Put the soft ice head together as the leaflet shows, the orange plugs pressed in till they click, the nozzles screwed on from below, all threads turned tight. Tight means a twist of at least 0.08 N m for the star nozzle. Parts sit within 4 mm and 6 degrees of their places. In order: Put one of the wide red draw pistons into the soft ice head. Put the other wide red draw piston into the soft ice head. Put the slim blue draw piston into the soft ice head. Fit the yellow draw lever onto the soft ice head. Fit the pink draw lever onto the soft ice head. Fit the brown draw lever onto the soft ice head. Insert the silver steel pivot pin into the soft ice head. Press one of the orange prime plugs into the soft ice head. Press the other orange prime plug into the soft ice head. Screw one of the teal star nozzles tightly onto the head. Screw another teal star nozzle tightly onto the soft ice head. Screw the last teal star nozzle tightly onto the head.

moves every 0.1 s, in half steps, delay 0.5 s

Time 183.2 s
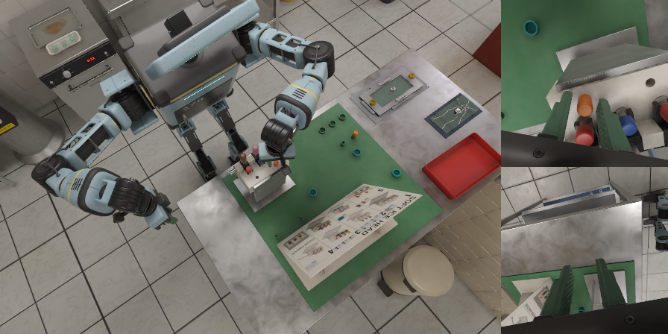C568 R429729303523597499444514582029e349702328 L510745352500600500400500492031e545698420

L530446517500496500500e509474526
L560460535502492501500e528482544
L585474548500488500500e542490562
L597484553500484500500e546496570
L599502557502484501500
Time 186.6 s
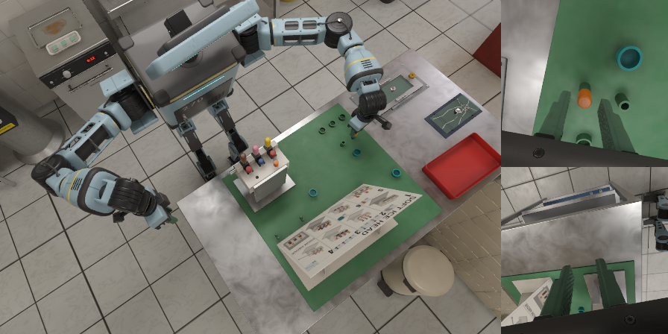C568 R429729303523597499444514582029e349702328 L594784401500600501423500437035e569720473

hold
hold
hold
hold
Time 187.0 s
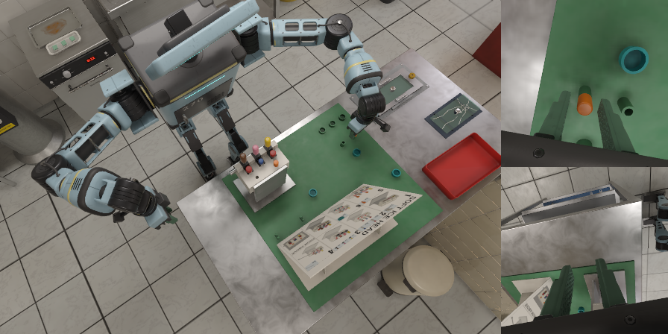C568 R429729303523597499444514582029e349702328 L594786401500600501423500437035e569721473

L498474499e499486504
L497446497e498472506
L486426491
L472418484
L451418474500502500500
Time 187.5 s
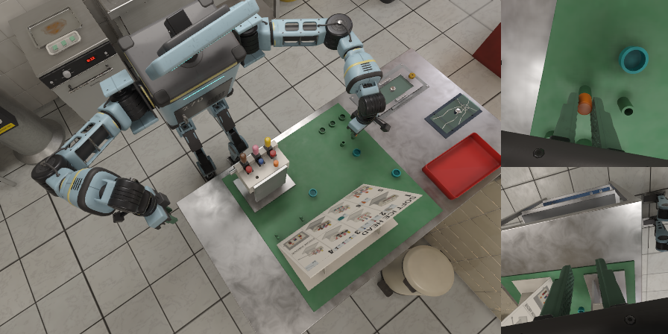C568 R429729303523597499444514582029e349702328 L594786401500600501423500437016e569721473

L434422463
L422428456
L418436454500502500500e493464462
L415440452
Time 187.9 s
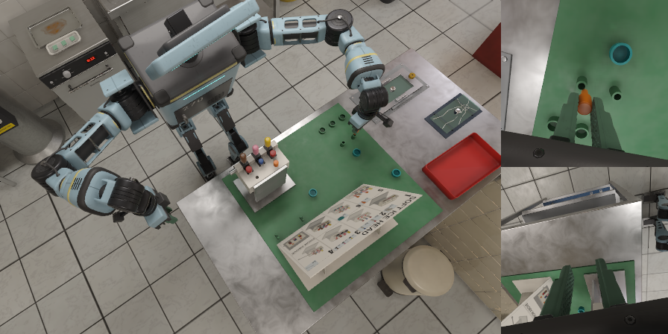C568 R429729303523597499444514582029e349702328 L592774400500600500423500437016e569716473

L415442452
L415444446499502502500
L413448445e478462439
L413450442500502500500
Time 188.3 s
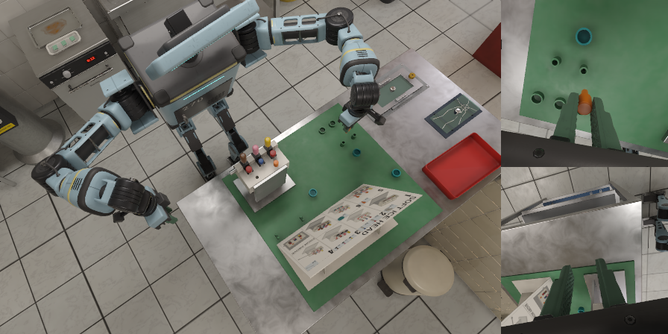C568 R429729303523597499444514582029e349702328 L575756390500600500422500438016e568708467

L414452441500502500500
L414458441500504500500
L414460438
L411462438e451468430
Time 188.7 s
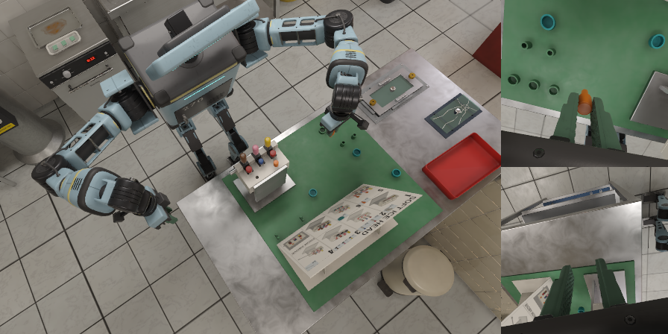C568 R429729303523597499444514582029e349702328 L556744379500600500421500439016e564701455

L407466440500502500500e446470431
L406470441e440474428
L406474441499502502500e436478430
L404480443499502502500
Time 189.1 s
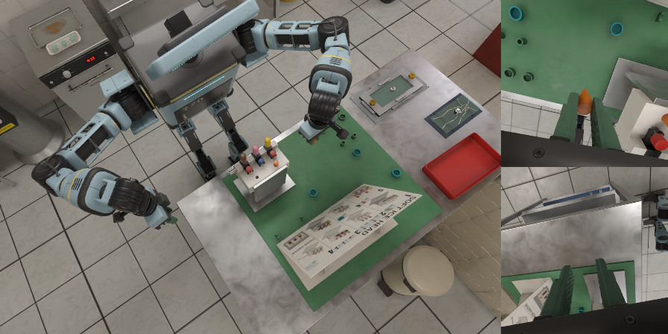C568 R429729303523597499444514582029e349702328 L538734366501600500420501441016e557695439

L403490447
L406506450498502499500
L415526455
L445546472e467516467
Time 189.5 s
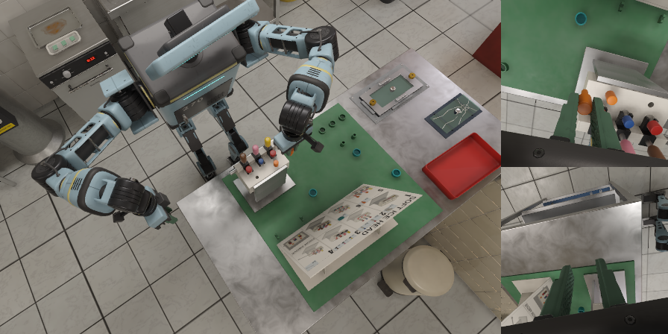C568 R429729303523597499444514582029e349702328 L517727353500600500419500442016e544689424

L475554487e493518486
L493538496
hold
L502502501
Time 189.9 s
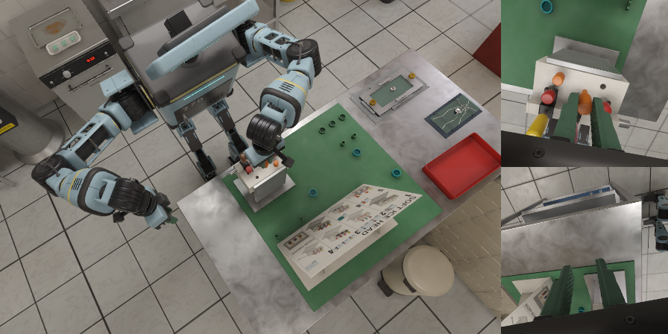C568 R429729303523597499444514582029e349702328 L497729343501600500418501443016e529689411

hold
hold
L501504498502502501500
L501510498
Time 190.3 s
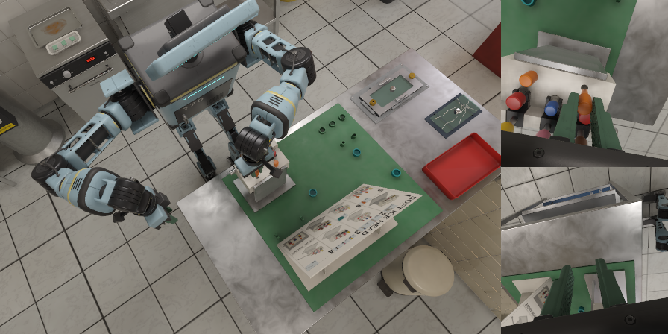C568 R430729303523597499444514582029e349702328 L494736341500600500418500443016e528692409

L500512500502502501500
L500512500
L500512500
L500512500
